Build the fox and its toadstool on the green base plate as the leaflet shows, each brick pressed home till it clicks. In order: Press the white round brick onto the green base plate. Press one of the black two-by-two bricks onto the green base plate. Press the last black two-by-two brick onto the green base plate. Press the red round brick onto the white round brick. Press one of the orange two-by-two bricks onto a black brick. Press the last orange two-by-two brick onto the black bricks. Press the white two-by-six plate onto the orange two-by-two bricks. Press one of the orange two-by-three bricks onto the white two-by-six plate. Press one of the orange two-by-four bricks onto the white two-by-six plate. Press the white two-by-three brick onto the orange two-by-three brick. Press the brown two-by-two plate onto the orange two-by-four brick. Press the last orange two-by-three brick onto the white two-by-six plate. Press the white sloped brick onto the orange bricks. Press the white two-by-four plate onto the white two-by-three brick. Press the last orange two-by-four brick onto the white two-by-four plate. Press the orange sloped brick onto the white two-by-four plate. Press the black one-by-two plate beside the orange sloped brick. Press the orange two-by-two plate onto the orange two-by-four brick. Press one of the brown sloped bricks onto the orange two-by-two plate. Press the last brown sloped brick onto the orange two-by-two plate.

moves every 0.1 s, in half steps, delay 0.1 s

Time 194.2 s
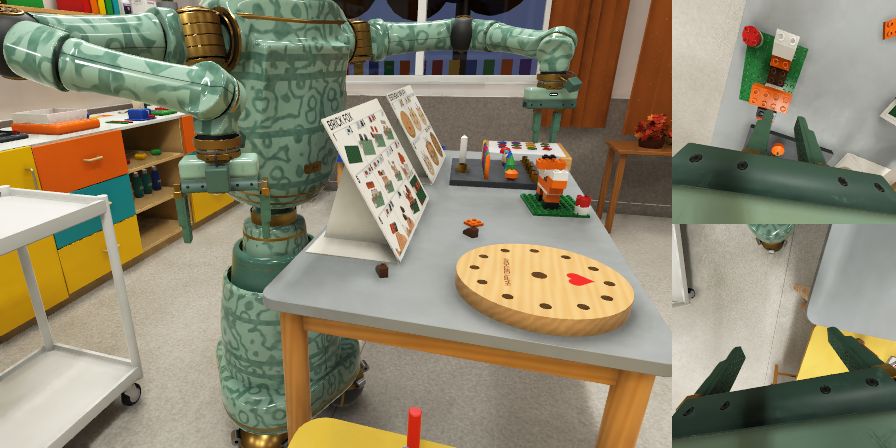C521 R457571413500600500599500514110e387498418 L626557529501600501400501508030e587491589

L421538441500476502500e504510476
L421536441500478502500
L421536441500478500500
L421538441498476500500
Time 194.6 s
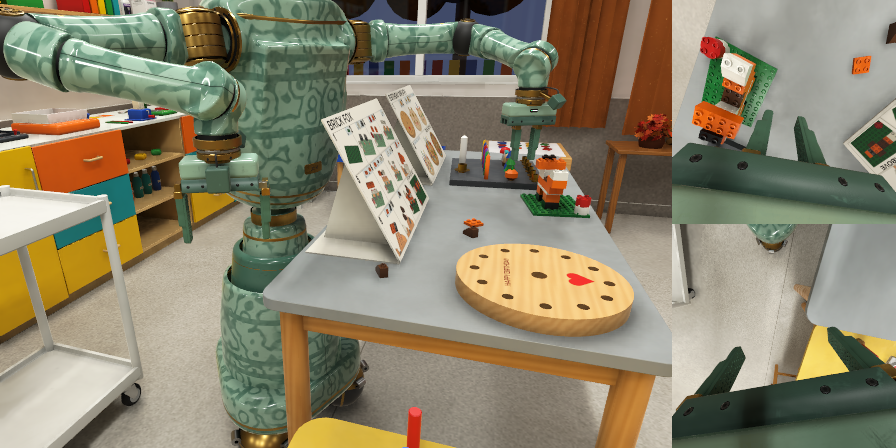C521 R457571413500600500599500514110e387498418 L609565516500600501400501490030e588493584

L421538443498476502500
L421536443498478502500
L423536442498478500500
L425540442498478500500
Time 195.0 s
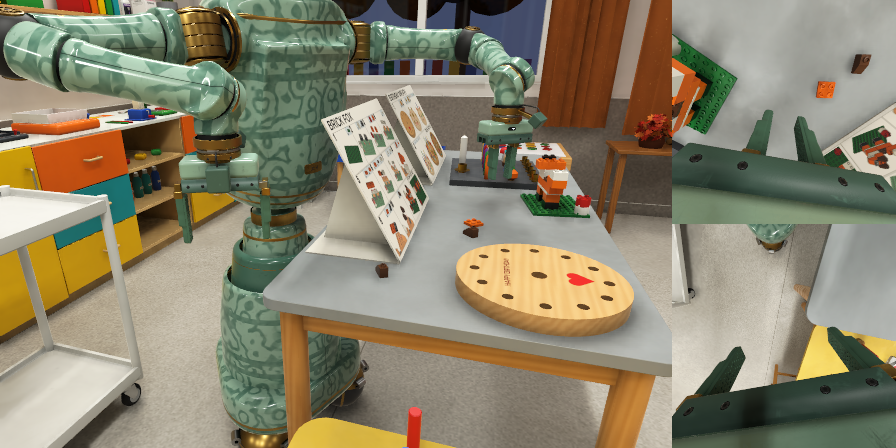C521 R457571413500600500599500514110e387498418 L593573504500600500404500473030e588499574

L428546447500478500500
L446552462500482500500
L467554478498490500500
L485542491
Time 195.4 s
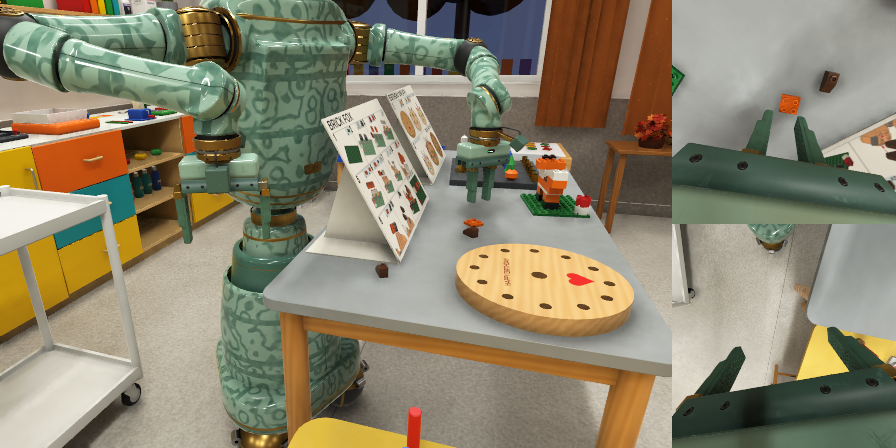C521 R457571413500600500599500514110e387498418 L579584493500600501408501460030e587506562

L496522497
L500506500
hold
L500500502
hold
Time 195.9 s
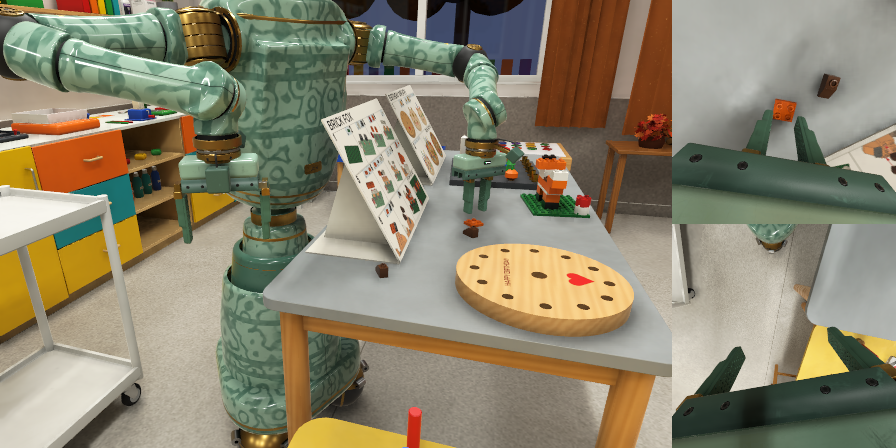C521 R457571413500600500599500514110e387498418 L578588493500600500409500459030e586510561

L500502500500498500500
L500510500500496500500
L500520502500496500500
L500524502
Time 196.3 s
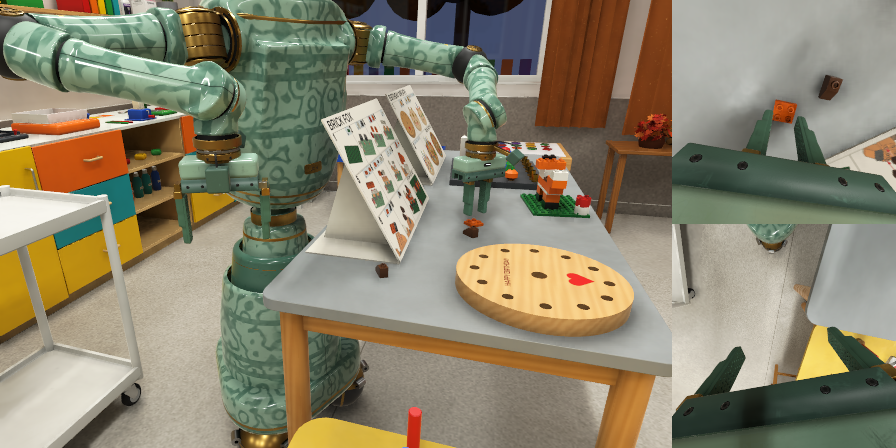C521 R457571413500600500599500514110e387498418 L579589493500600500409500458030e586511561

L500524502
L500518502
L500510500
hold
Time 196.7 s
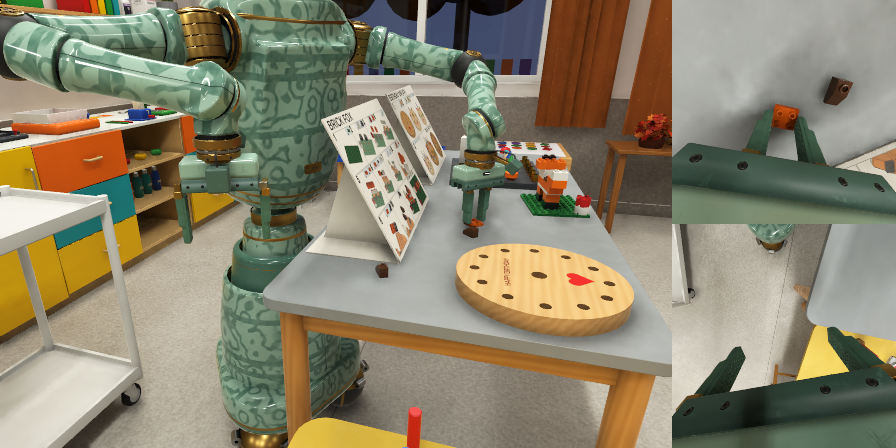C521 R457571413500600500599500514110e387498418 L579594493500600500410500457030e585513560

hold
L500500500500498500470
hold
hold
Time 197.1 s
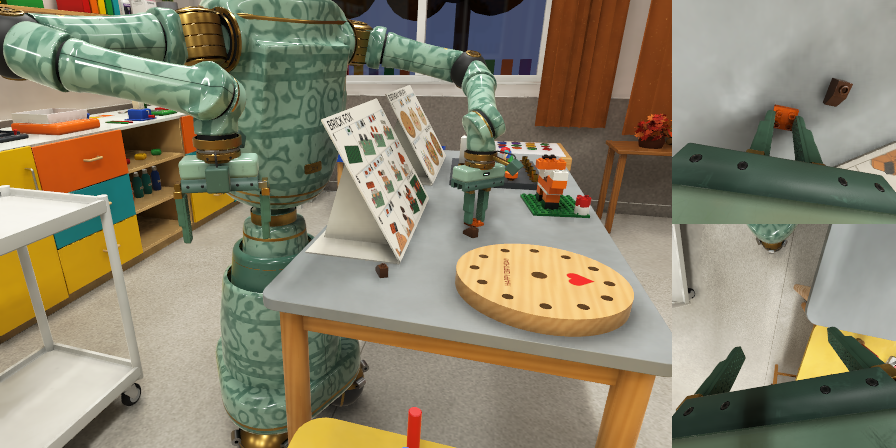C521 R457571413500600500599500514110e387498418 L579594493500600500410500457025e585514560

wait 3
L500482502
L505460505500502500500
L525440517500510500500
L549432533502518500500
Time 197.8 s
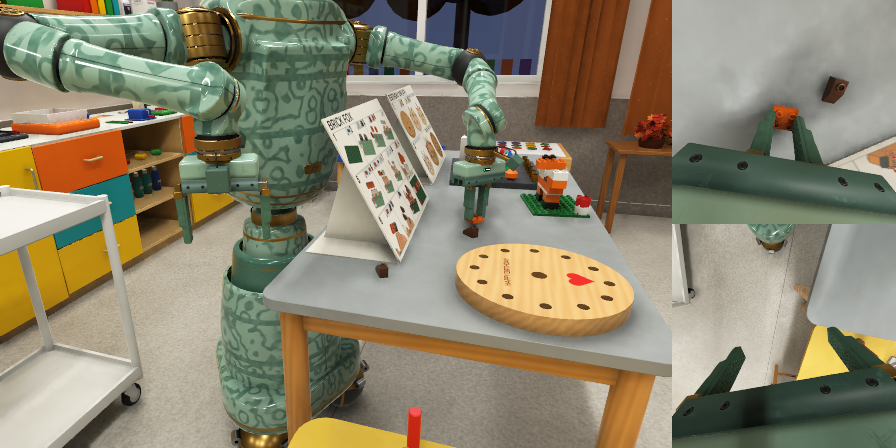C521 R457571413500600500599500514110e387498418 L579590493501600500410500457025e586511561

L569436547502522502500
L578444553500524502500
L582450553500526500500
L582450553502526500500
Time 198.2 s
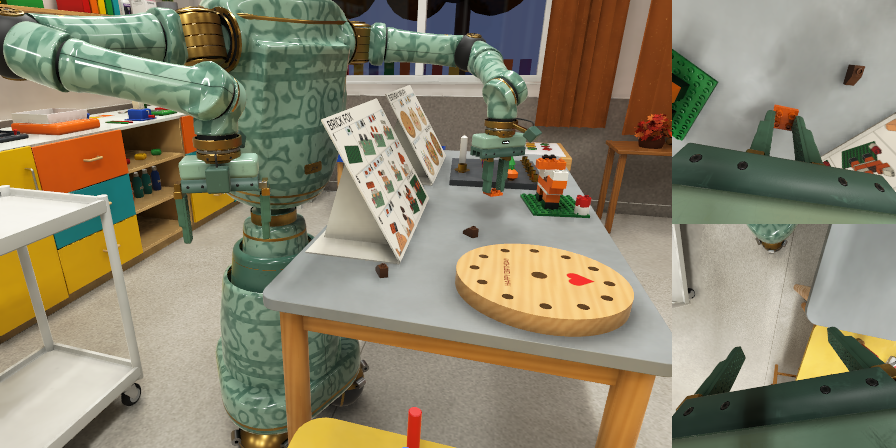C521 R457571413500600500599500514110e387498418 L590578501500600500405500469025e588502571

L582450553502526500500
L584450556500526500500
L584450556500526498500
L582450553500526498500
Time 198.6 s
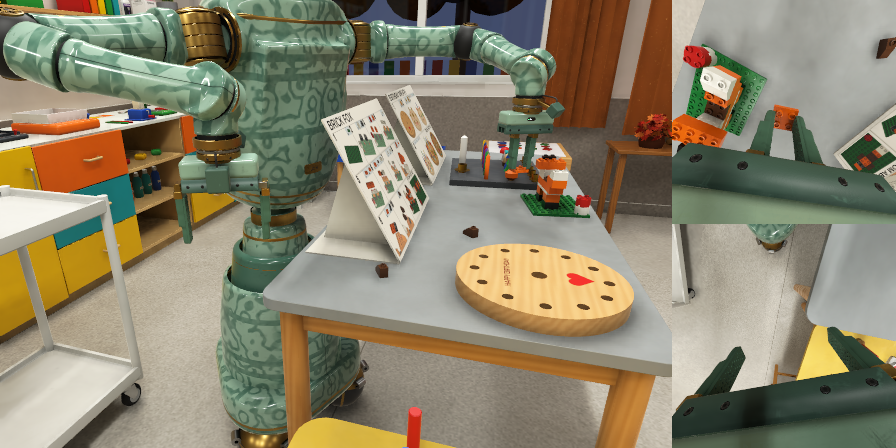C521 R457571413500600500599500514110e387498418 L610566514500600500400499491025e588495581

L582452553500526500500
L580460553502524500500
L566490542502520498500
L546520528500516498500
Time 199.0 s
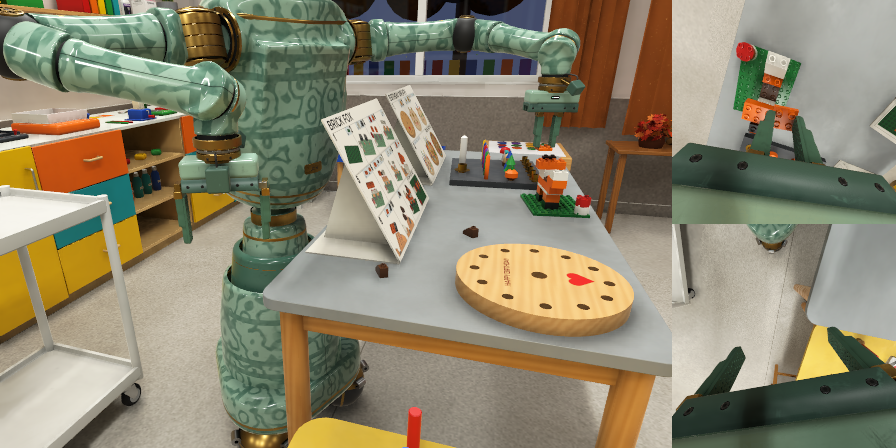C521 R457571413500600500599500514110e387498418 L628556525499600500400499509025e587491584

L524528514
L507518505
hold
L498502500
